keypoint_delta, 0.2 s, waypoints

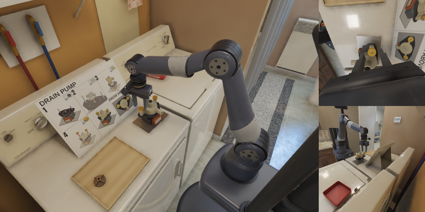R -93 619 661, -1 100 0, -93 -1 36, 42. Camera 757, 0 69 73, 100 0 0

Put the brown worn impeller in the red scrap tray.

R491472445488508487457490518
